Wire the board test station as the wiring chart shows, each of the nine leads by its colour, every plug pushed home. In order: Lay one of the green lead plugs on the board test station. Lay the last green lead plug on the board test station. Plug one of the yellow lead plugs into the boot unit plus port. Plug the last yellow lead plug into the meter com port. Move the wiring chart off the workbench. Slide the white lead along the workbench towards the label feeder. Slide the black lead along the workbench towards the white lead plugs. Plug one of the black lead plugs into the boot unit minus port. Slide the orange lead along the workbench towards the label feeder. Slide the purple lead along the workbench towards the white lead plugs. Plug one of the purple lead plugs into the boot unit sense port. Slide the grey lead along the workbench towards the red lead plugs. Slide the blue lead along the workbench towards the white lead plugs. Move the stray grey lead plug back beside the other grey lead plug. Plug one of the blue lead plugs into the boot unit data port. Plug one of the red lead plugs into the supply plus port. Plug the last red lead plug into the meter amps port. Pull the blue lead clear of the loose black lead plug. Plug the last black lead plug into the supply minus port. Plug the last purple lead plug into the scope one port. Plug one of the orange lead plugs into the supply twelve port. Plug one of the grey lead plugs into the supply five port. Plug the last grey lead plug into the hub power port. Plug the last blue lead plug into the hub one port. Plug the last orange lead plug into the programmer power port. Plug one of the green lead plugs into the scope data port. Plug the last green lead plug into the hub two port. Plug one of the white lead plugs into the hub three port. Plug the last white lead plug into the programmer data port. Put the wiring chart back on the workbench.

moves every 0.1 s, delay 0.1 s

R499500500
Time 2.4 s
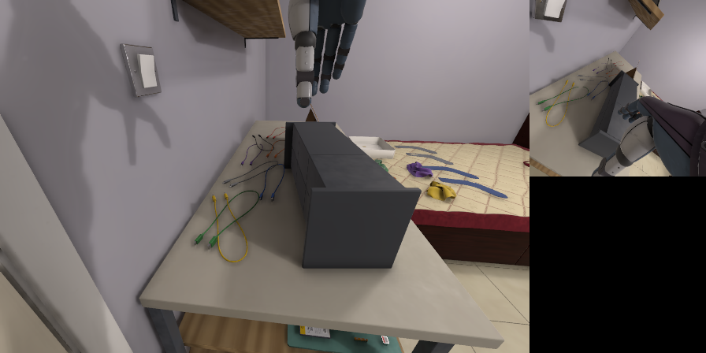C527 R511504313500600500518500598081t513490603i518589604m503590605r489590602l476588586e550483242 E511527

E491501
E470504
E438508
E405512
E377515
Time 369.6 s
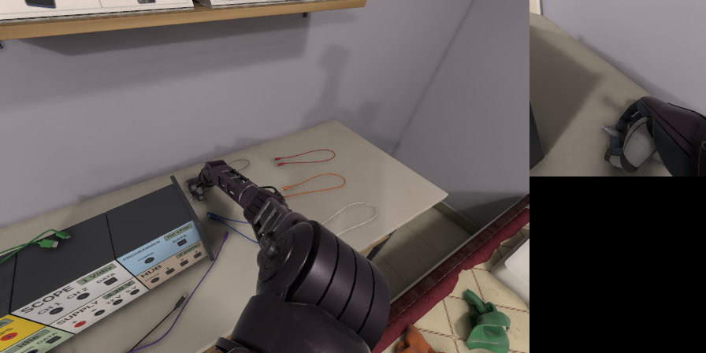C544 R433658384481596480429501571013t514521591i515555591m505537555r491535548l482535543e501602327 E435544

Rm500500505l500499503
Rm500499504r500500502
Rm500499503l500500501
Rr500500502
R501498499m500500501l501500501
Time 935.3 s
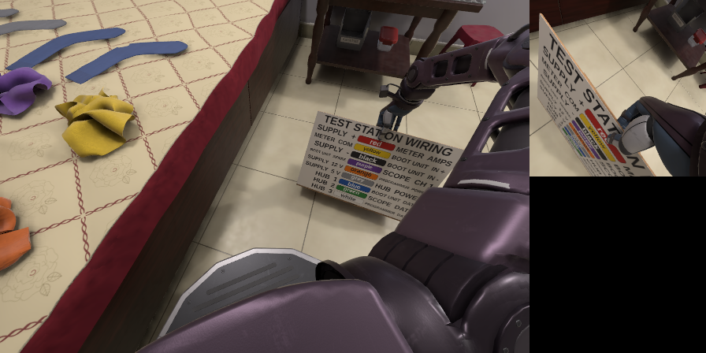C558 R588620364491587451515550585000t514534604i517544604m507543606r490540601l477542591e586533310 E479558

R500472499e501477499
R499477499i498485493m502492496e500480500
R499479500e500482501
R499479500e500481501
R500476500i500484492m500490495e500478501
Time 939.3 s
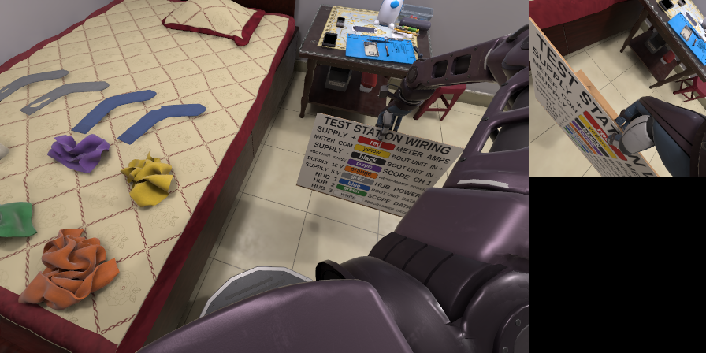C558 R588620364491587451515550585000t514533604i519543604m503542605r490540601l477542591e585533310 E479558

R499474499e501480499
R499478499e501482500
R499479499e500482501
R499479499e500482501
R499479499e500482500
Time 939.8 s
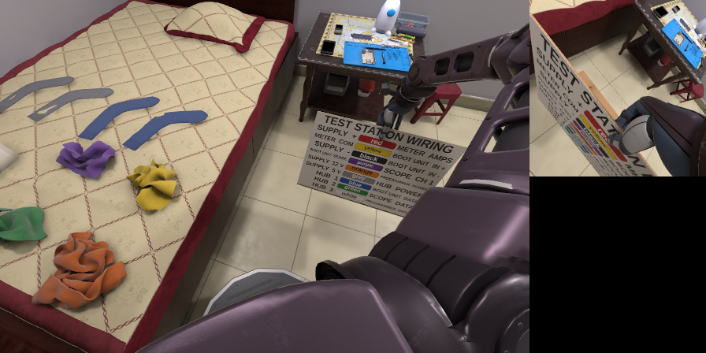C558 R588619364491587451515550585000t514533604i518543604m503542605r491540601l477542591e586531310 E479558

R500480499e500483501
R500480499e500483501
R499479499e500482500
R499480499e501483500
R499479499e500482501
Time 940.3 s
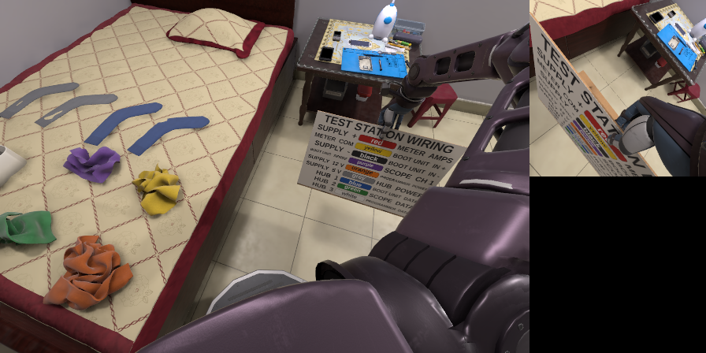C558 R588618364491587451515550585000t514533604i518543604m503542605r491540601l477542591e586531310 E479558

R500479499e500482501
R499479500e500482501
R499477499e500480500
R499478499e500481500
R499480499e500483500
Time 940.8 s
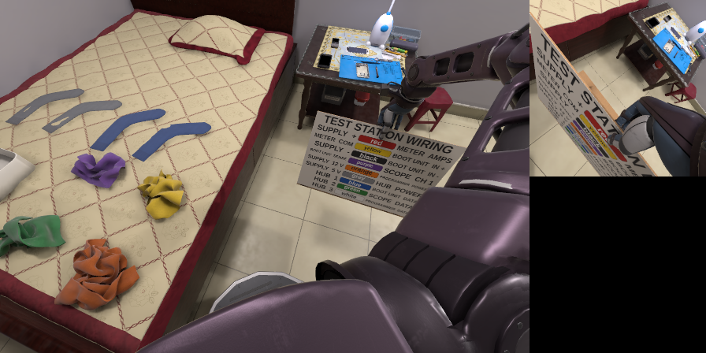C558 R588619364491587451515550585000t514533604i518543604m503542605r491540601l477542591e586532310 E479558

R500480499e501483500
R500479499e500481501
R499476499e500479500
R499477499e500480500
R499478499e500481500
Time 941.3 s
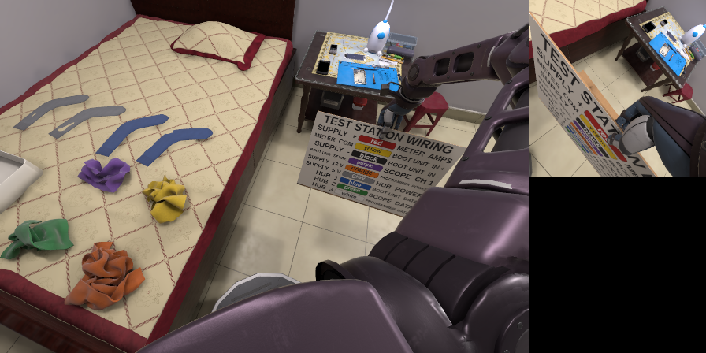C558 R588619364491587451515550585000t514533604i518543604m503542605r491540601l477542591e586531310 E479558

R499479499e500482501
R499479499e500481500
R499477499e501480500
R499475499e501479500
R499475499e500478500
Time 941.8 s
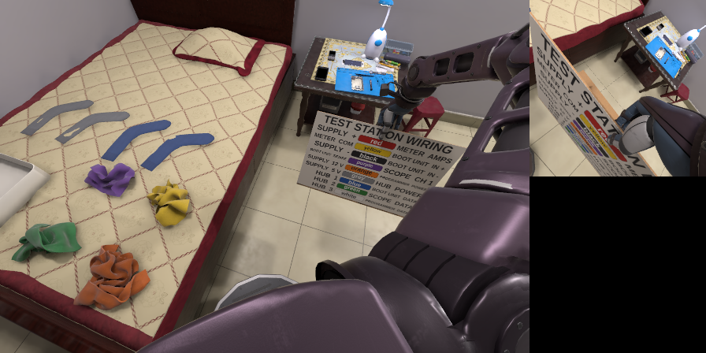C558 R588619364491587451515550585000t514533604i518543604m503542605r491540601l477542591e586533310 E479558

R500477498e500479501
R500478499e500479501
R499480499e499480502
R499483499e499484502
R499488499t498529484m501492496r500497498e500490501
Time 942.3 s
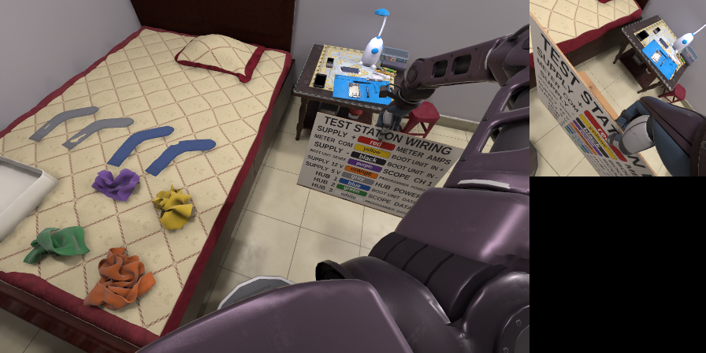C558 R588620364491587451515550585000t514533604i518543604m503542605r491540601l477542591e585533310 E479558

R499493499
hold
hold
hold
hold
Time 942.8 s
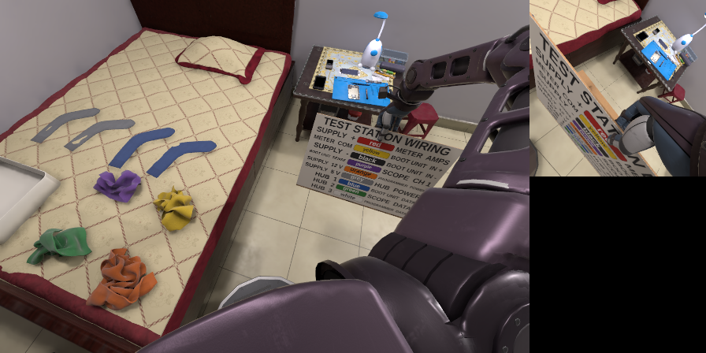C558 R588621364491587451515550585000t513533604i518543604m505542605r490539601l477542591e585533310 E479558

R499496499
R499492499e500496500
R499487499e500491500
R499483499e500486501
R500479498e500481501
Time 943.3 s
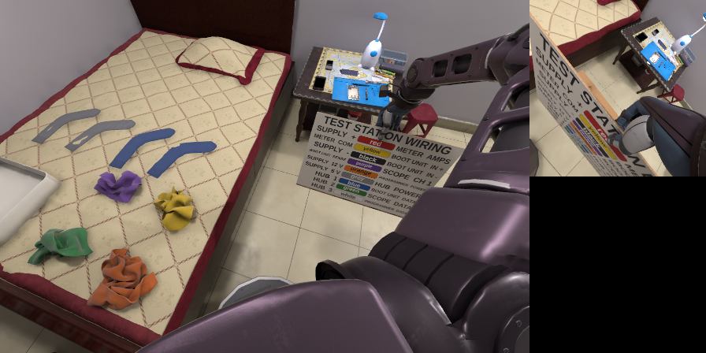C558 R588620364491587451515550585000t513533604i518543604m505542605r490539601l477542591e585532310 E479558

R500475498e500478500
R499472499e501478499
R499472499e501478499
R499474499e501479500
R499476498e500479500
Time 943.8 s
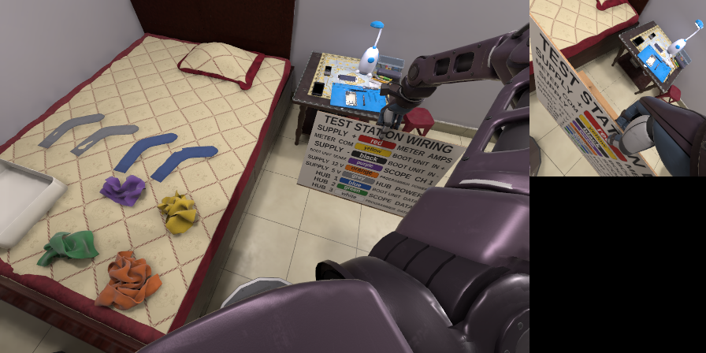C558 R588619364491587451515550585000t513533604i518543604m505542605r490539601l477542591e586531310 E479558

R499478499e500481500
R499479499e500482501
R499479499e500482501
R499478499e500481500
R499477499e501481500
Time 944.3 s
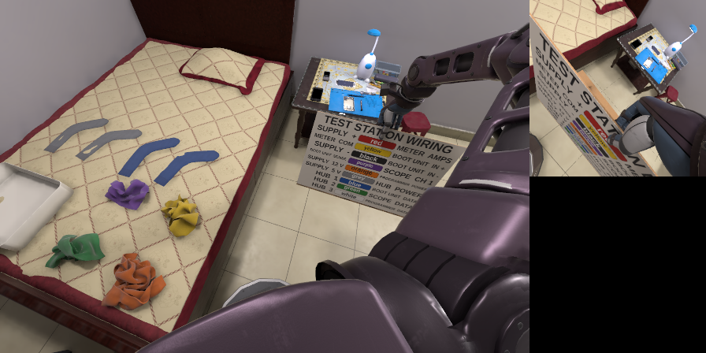C558 R588619364491587451515550585000t513533604i518543604m505542605r490539601l477542591e585532310 E479558

R499476498e501479500
R499474498e500477500
R499477498e500480501
R499478499e500481501
R499477499e500480501
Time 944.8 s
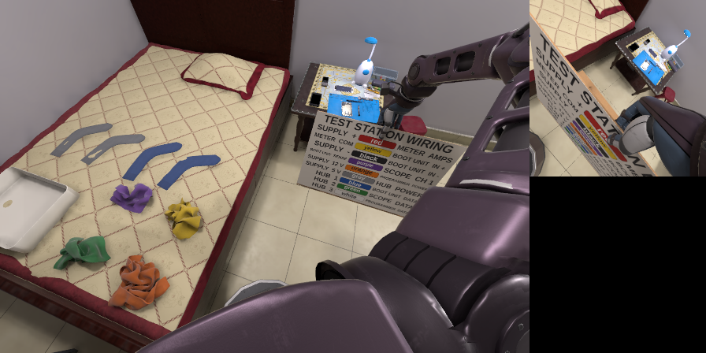C558 R588619364491587451515550585000t513533604i518543604m505542605r490539601l477542591e586532310 E479558

R499476499e500479500
R499477499e500480500
R499476498e501480500
R499476499e500480500
R499479499e500482501
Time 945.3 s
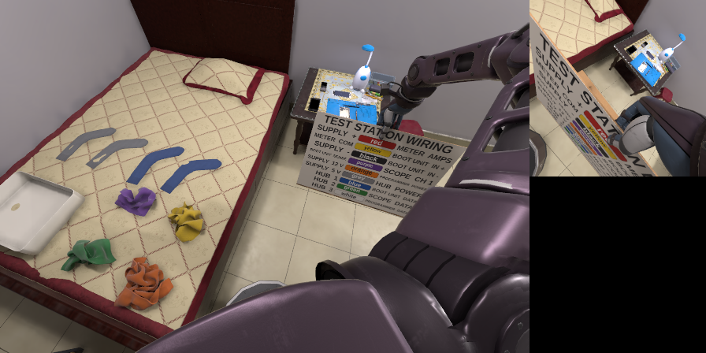C558 R588619364491587451515550585000t513533604i518543604m505542605r490539601l477542591e585532310 E479558

R499478499e500481501
R499475498e501478500
R499475498e501478500
R499475498e500478500
R499476499e500480501
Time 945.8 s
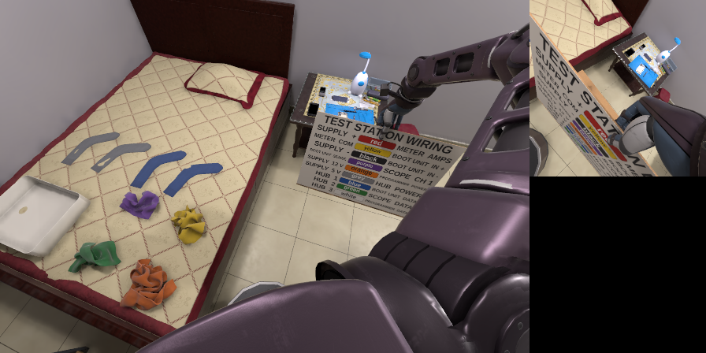C558 R588619364491587451515550585000t513533604i518543604m505542605r490539601l477542591e586533310 E479558

R499477499e500480501
R499478499e500480501
R499480498e499481502
R499484498e499485502
R499489498e500491501
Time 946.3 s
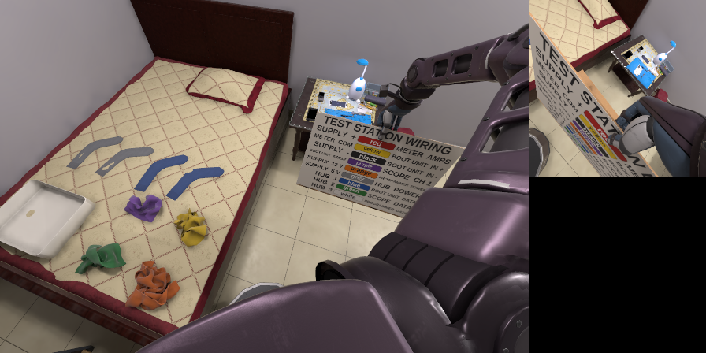C558 R588620364491587451515550585000t513533604i518543604m505542605r490539601l477542591e585533310 E479558

R499493499
hold
hold
B500500501
B500500505
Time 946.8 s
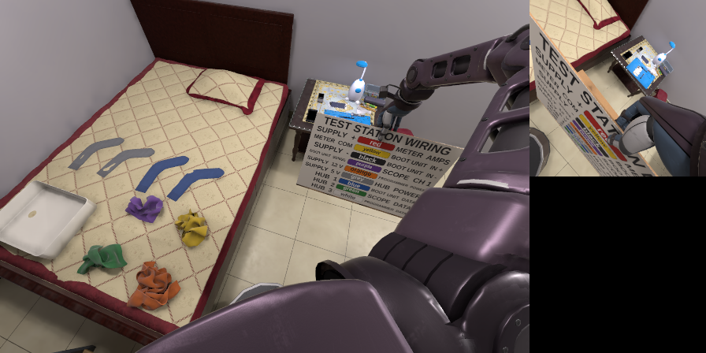C558 R588620364491587451515550585000t513533604i518543604m505542605r490539601l477542591e585532310 E479558

B500500513
B501501521
B501501528
B501501535
B501501542
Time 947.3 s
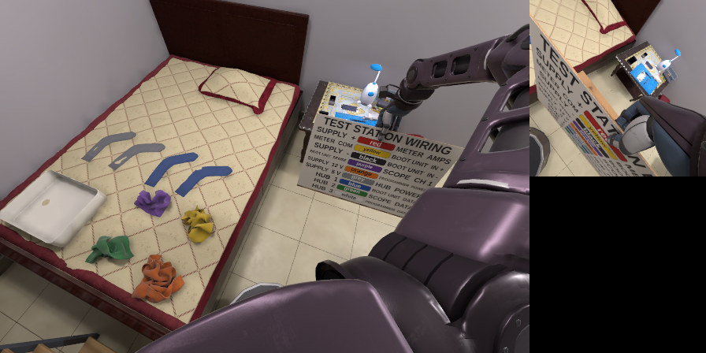C558 R588620364491587451515550585000t513533604i518543604m505542605r490539600l477542591e586532309 E479558

B502501548
B502501555
R498498499 B502501560
B502502566
B502502570
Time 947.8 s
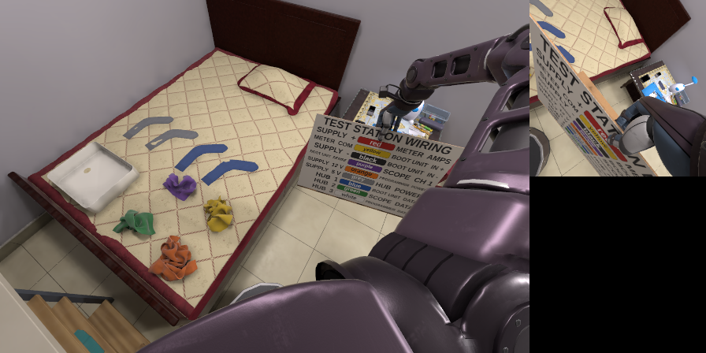C558 R588620364491587451515550585000t513533604i518543604m505542605r490539600l477542591e585532310 E479558

B502502574
B503502578
B503502581
B503502583
B502502585
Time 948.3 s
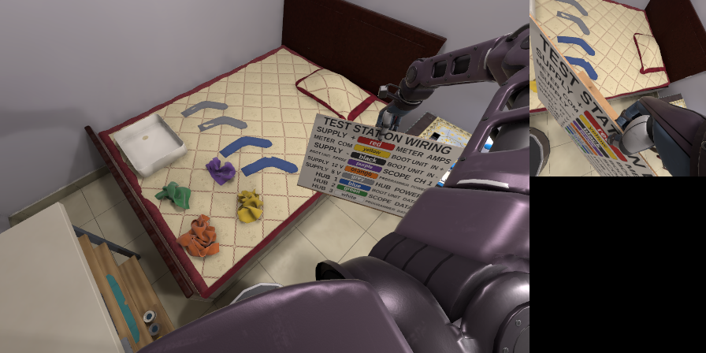C558 R588620364491587451515550585000t513533604i518543604m505542605r490539600l477542591e588532308 E479558

B502502586
B503503587
B503503587
Rt499529484i498483490m499493496r501496498 B503502585
B502502584
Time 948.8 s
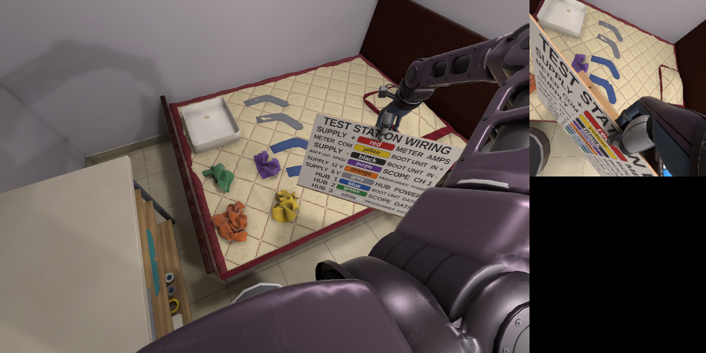C558 R588620364491587451515550585000t513533604i518543604m504542605r490539600l477542591e588532307 E479558

B502502581
Ri498483491m501494497r500497499 B502502578
B503502575
B503502571
Rr501496498 B502502566
